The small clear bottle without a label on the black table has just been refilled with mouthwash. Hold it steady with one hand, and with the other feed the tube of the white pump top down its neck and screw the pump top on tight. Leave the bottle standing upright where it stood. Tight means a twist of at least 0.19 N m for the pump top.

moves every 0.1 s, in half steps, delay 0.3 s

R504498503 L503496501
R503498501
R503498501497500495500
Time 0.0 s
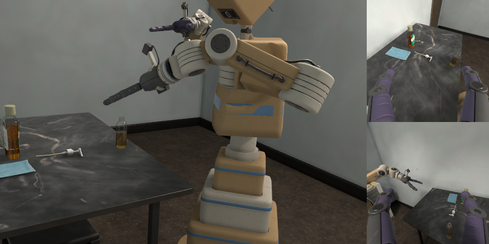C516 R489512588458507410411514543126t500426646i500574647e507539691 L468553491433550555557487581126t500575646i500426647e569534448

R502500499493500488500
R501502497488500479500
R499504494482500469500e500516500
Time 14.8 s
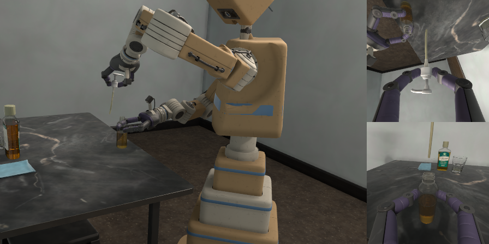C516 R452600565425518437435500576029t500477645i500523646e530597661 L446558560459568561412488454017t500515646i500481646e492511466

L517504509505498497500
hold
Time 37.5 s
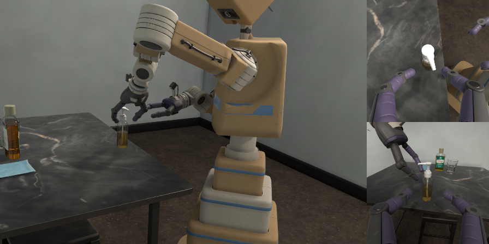C516 R473589583425519437436500576058t500462646i500537646e542598679 L456589557469582549585500553050t500534646i500467646e486511473

L510498492
hold
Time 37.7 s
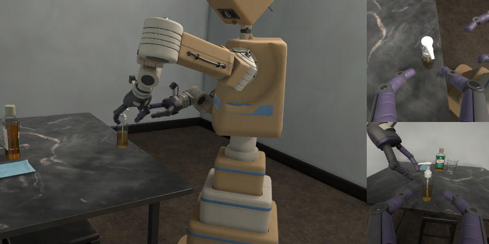C516 R473589583425519437436500576058t500462646i500537646e542598679 L459589554466578553585500553050t500534646i500467646e491516466

hold
hold
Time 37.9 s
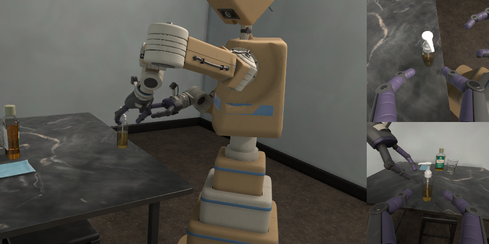C516 R473589583425519437436500576058t500462646i500537646e542599679 L460589552465577554584500553050t500534646i500467646e493518463

hold
hold
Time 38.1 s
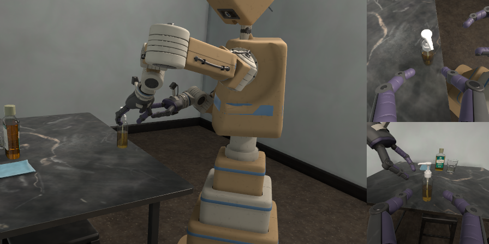C516 R473589583425519437436500576058t500462646i500537646e542599679 L460589552466577554585500553050t500534646i500467646e493518462

hold
hold
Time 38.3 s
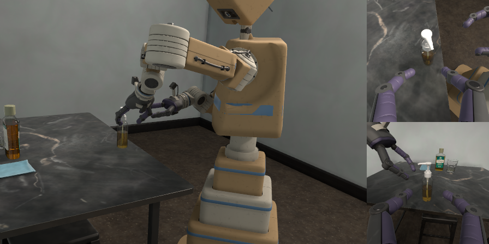C516 R473589583425519437436500576058t500462646i500537646e542599679 L460589552466577554585500553050t500534646i500467646e493518462

hold
hold
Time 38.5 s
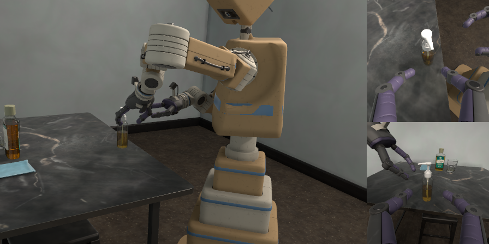C516 R473589583425519437436500576058t500462646i500537646e542599679 L460589552466577554585500553050t500534646i500467646e493518462

hold
hold
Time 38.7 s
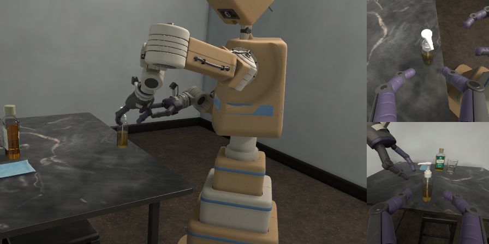C516 R473589583425519437436500576058t500462646i500537646e542599679 L460589552466577554585500553050t500534646i500467646e493518462

done
